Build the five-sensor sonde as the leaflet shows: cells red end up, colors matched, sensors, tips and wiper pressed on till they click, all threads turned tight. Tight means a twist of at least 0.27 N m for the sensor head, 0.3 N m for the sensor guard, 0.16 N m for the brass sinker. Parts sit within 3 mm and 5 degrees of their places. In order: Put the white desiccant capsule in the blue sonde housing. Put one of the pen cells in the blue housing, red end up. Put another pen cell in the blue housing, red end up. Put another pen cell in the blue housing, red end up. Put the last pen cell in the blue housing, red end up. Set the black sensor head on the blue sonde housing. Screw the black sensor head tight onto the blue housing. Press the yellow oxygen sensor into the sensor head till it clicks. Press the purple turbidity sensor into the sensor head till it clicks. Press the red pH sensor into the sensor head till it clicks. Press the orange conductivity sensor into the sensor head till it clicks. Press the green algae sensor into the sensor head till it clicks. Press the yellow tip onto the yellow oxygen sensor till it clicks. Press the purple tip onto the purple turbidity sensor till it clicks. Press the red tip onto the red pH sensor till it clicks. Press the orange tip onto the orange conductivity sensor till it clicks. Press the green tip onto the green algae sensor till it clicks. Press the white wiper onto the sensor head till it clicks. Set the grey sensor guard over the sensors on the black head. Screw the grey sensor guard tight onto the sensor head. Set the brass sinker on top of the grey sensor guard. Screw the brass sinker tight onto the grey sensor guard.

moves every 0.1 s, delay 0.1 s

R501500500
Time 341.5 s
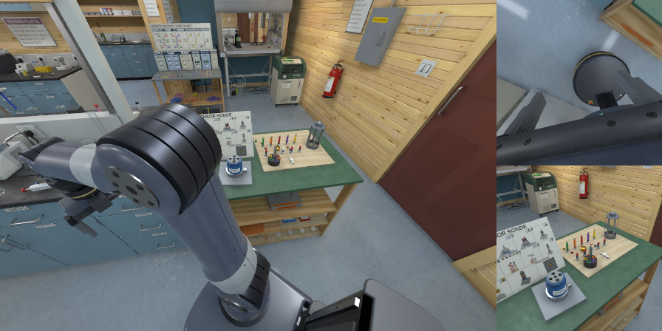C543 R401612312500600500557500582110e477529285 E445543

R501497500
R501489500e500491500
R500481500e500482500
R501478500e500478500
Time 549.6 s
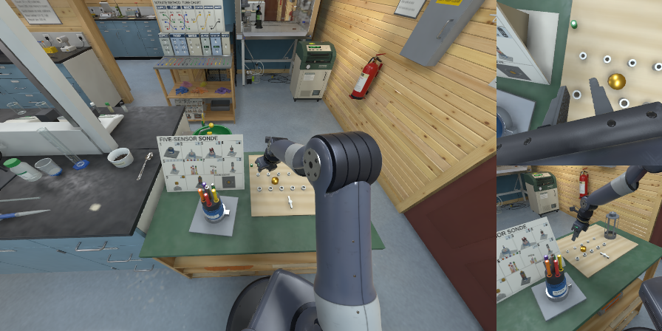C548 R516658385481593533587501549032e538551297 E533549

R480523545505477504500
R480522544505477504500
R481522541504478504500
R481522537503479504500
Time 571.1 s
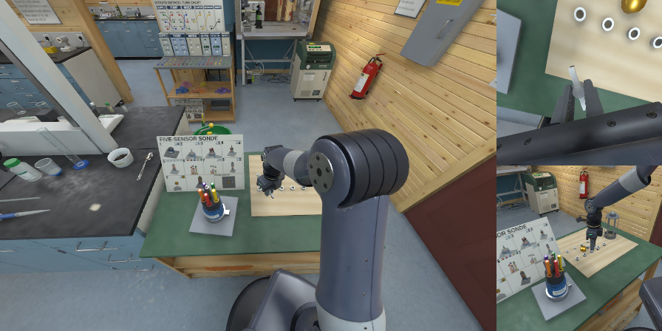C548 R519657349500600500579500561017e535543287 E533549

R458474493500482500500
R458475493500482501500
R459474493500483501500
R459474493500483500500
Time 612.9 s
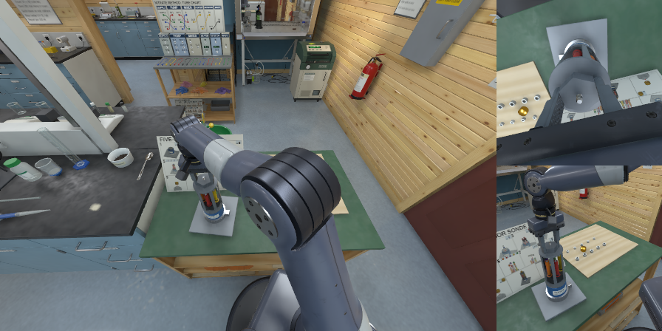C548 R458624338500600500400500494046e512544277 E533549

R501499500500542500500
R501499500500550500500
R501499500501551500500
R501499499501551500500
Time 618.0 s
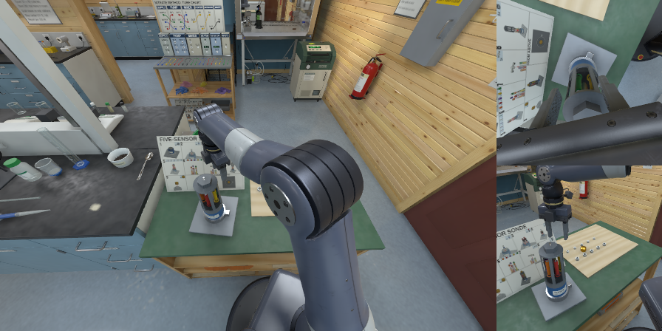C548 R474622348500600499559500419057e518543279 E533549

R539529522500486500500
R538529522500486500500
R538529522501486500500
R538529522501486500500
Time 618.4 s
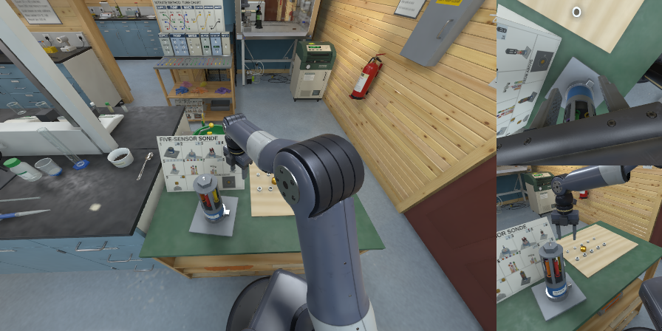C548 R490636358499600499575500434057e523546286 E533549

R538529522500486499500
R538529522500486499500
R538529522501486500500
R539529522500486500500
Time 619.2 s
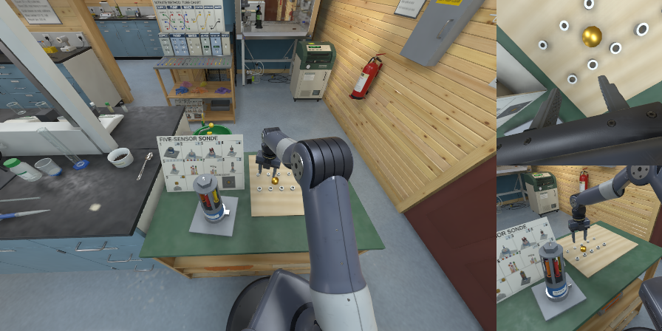C548 R523662379500600499596500471057e535561305 E533549

R533532518500487500500
R523531512501490500500
R512527506501493500500
R504515501
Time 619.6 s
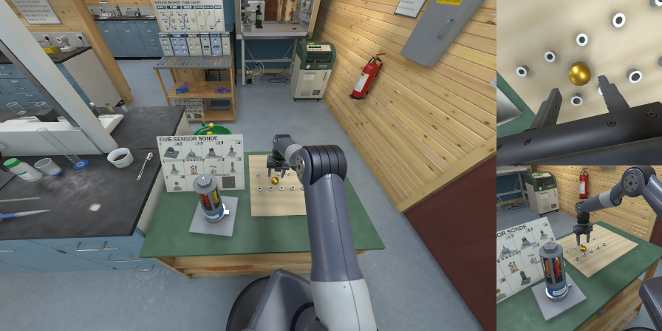C548 R535677386500600499599500488057e542573314 E533549

R501506499
hold
hold
hold
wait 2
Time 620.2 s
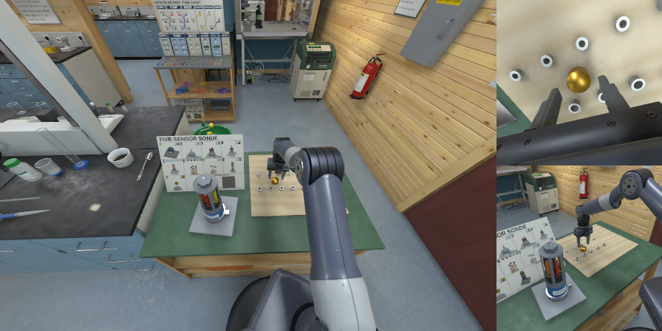C548 R536680387500600500599500490057e542576315 E533549

R499498499
hold
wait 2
R501508499
R501517499
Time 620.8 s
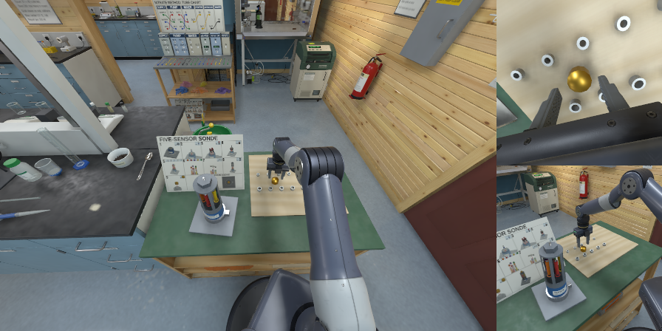C548 R535680387500600500599500490057e542576315 E533549

R501521499500499499500
R501518500
R500510499
hold
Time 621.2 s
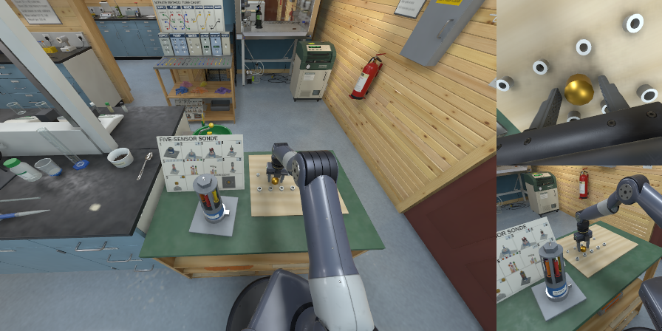C548 R536688387501600499600499491057e542581318 E533549

hold
R500499499501500500460
R500499499501500500460
R500499499500500500460
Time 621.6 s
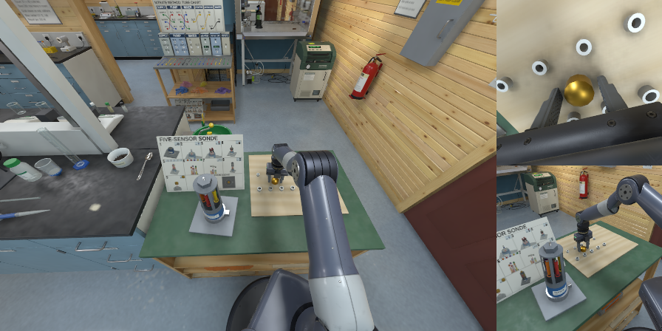C548 R536688387501600500600499491050e542581318 E533549

R501499499500500500460
R501499499500500501461
hold
R500499499500500500500
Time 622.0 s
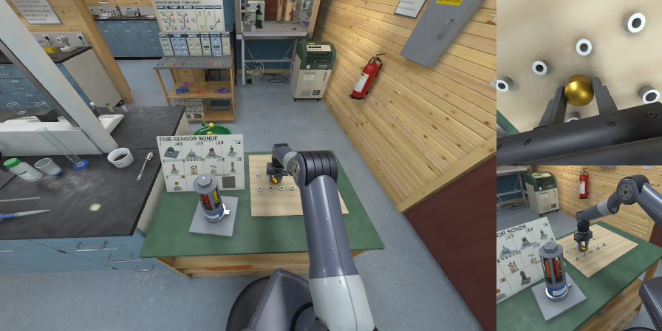C548 R536688387500600500600500491039e542581318 E533549

hold
hold
R500488499500499500500
R498474498500497500500
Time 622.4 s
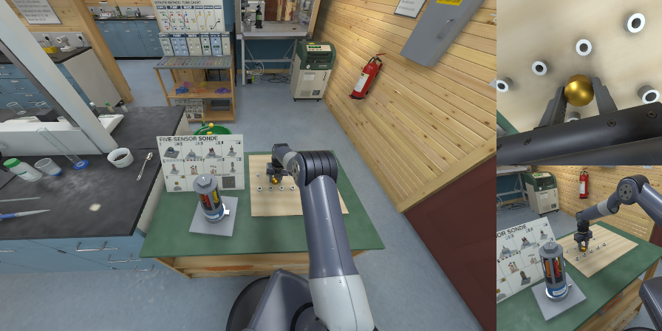C548 R536688387500600500600500491039e542581318 E533549

R492462494500494500500
R486456490500492500500
R479454486500490500500
R474457482500490500500
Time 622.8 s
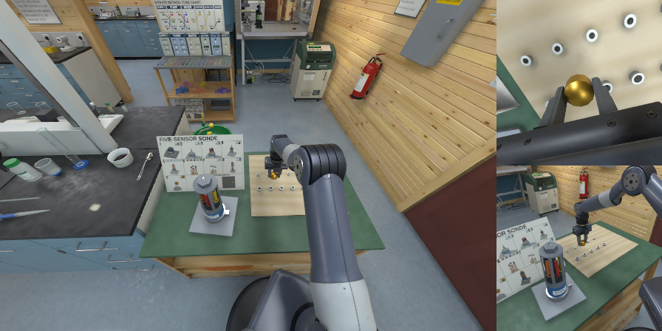C548 R531672384500600500600500501039e540572313 E533549

R470460480500490500500
R467462479500490500500
R465464478500490500500
R465467477499491500500
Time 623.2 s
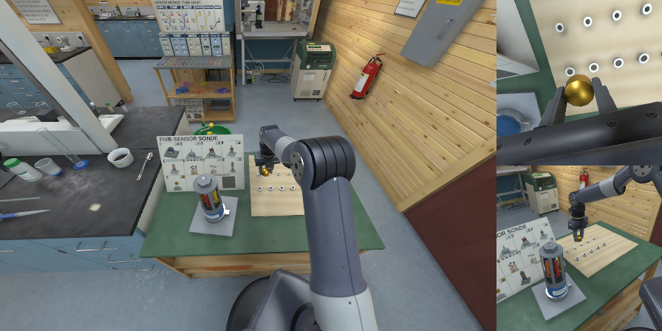C548 R517655375501600500599499516039e534558303 E533549

R464468477499491500500
R463469476500490501500
R463469476500490501500
R463469476500490500500
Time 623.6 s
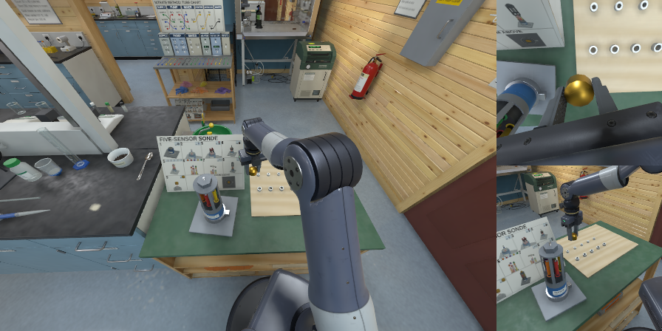C548 R501641365500600500595500531039e528550294 E533549

R463469476500490500500
R463469476500490500500
R463469477500490500500
R463469477500490500500
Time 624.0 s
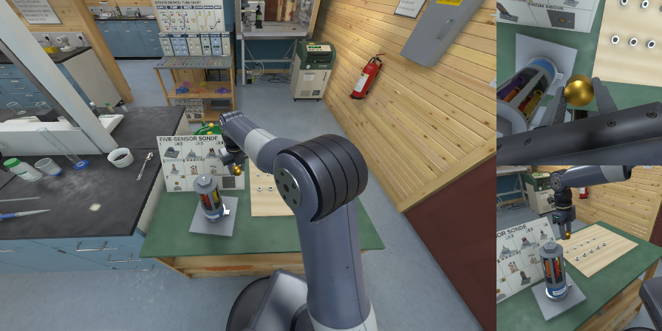C548 R485628355501600500589499545039e523544285 E533549

R463469476499491501500
R463469476499491501500
R464472477500490500500
R464477477500490500500
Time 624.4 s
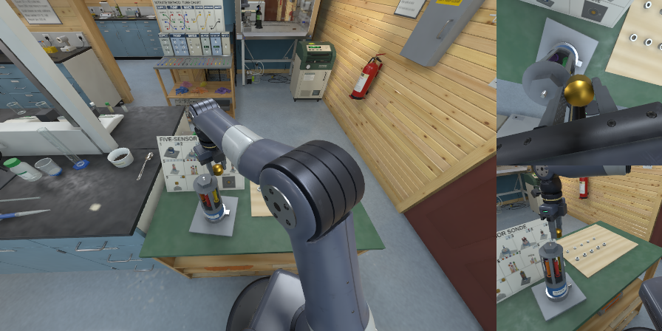C548 R468615345500600500582500558039e518542278 E533549

R473493482500493500500
R485508489500496500500
R494510495
hold
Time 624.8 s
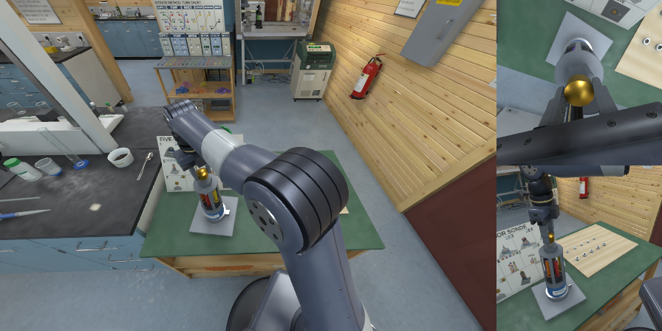C548 R458614338501600500576499565039e513543275 E533549

hold
R502499500
hold
hold
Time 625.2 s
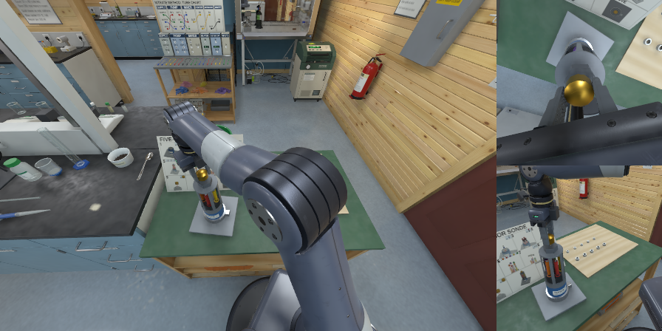C548 R458615338501600500576500565039e513543275 E533549

hold
hold
hold
R502499499
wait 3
R501500500
R501502500
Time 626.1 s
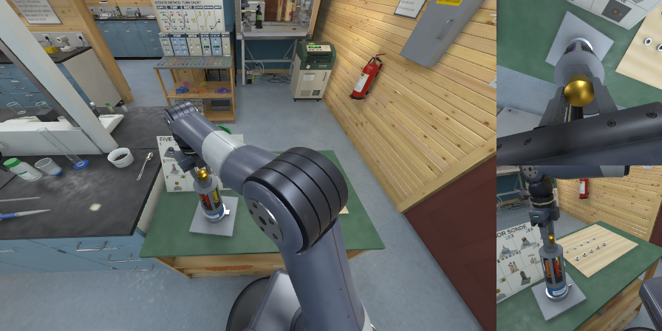C548 R458615338501600500576499565039e513543275 E533549

R501504500
R501504500
R501504499
R501504499
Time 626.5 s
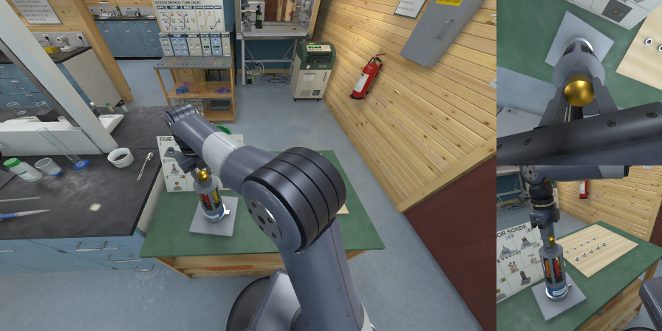C548 R458617339501600500576499565039e513543276 E533549

R501504499
R500505500
R501499500
hold
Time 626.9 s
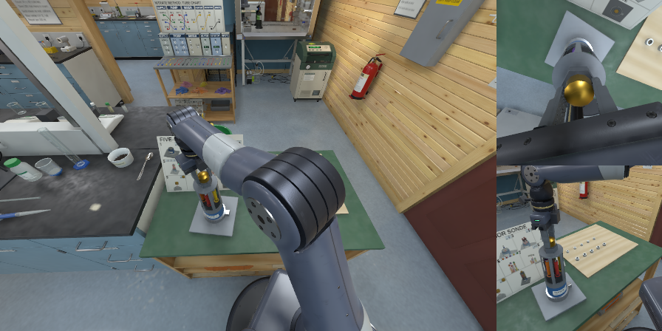C548 R458618339500600500576500565039e512543276 E533549

hold
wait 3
R500499500500521500500
R500499500501543500500
R500499500501551500500
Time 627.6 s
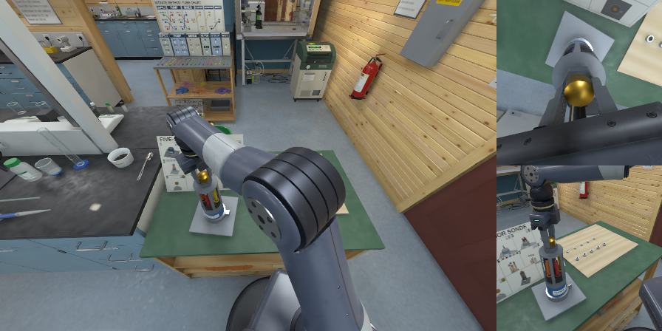C548 R458618339501600500584500555039e512543276 E533549

R500499500501551500500
R500499500501551500500
R501499500501553500500
R501499500501553500500
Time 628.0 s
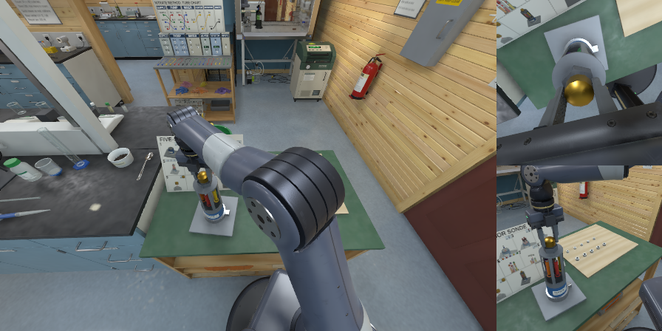C548 R458618339500600499598500482039e512543276 E533549

R501499500501551500500
R501499500501551500500
R500499500501552500500
R500499500501552500500
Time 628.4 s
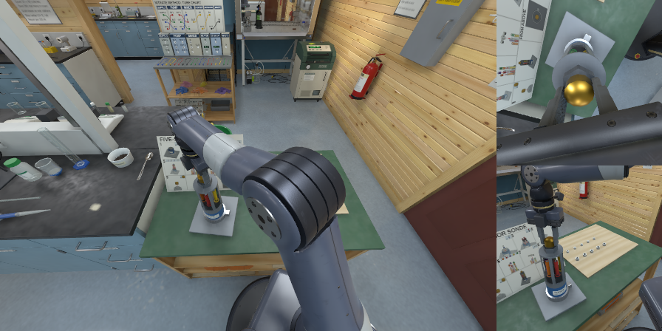C548 R458618339500600499556499417039e513543276 E533549

R501499500501551500500
R501499500501551500500
R501499500501548500500
R501499500501529500500
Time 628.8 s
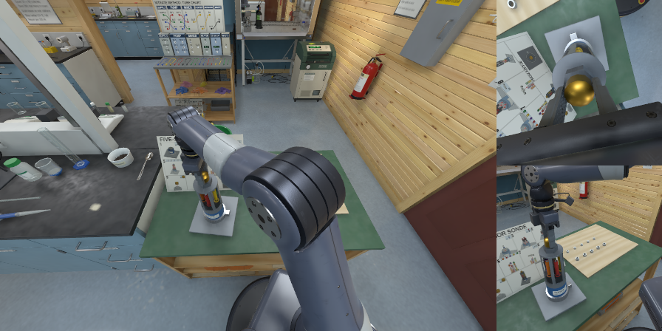C548 R458618339500600499481499402039e513543276 E533549

R501499500501510499500
hold
hold
R501500500501500500511
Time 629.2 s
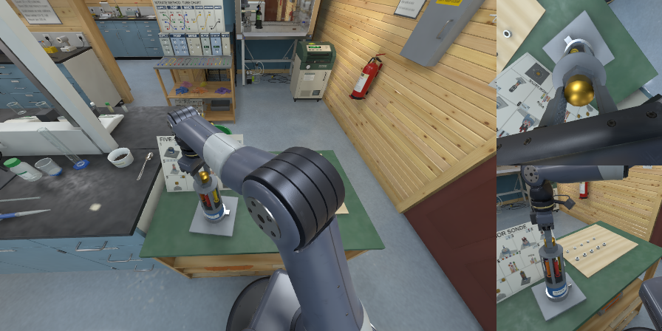C548 R458618339500600499456499410039e513543276 E533549

hold
hold
hold
R500499499500497500500
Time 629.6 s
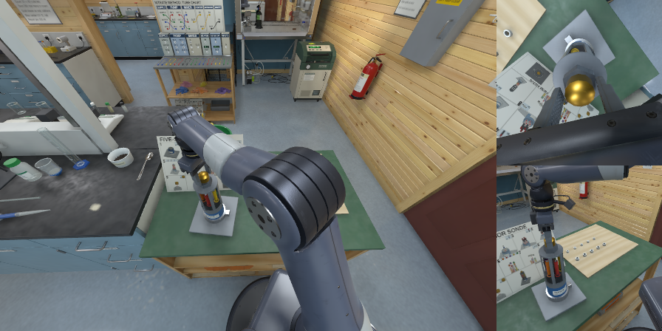C548 R458618339500600500456500410050e513543276 E533549

R500499499500478500500
R501499499500459500500
R501499499500451500500
R501499499500449500500
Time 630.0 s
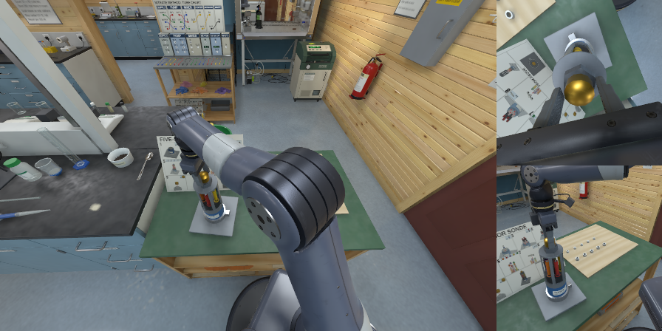C548 R458618339500600500486500401050e513543276 E533549

R501500499500449500500
R501500499499449500500
R501499500499449500500
R501499500500448500500
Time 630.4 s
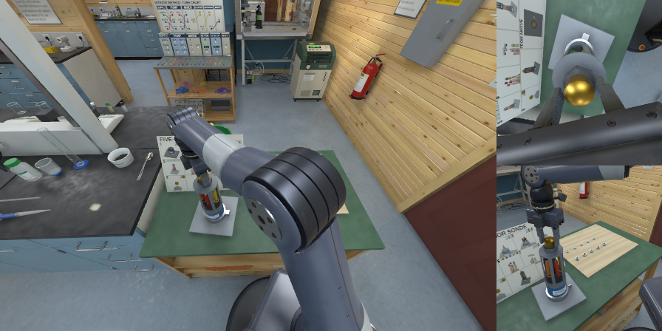C548 R458618339500600500560500420050e513543276 E533549

R501499499500450500500
R501499499500449500500
R501500499500449500500
R501500499499449500500
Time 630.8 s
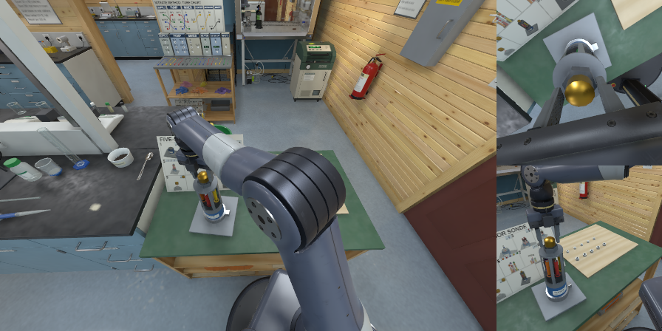C548 R458618339500600500599500486050e513543276 E533549

R501499499499449500500
R501499500500449500500
R501499499500450500500
R501499499500449500500
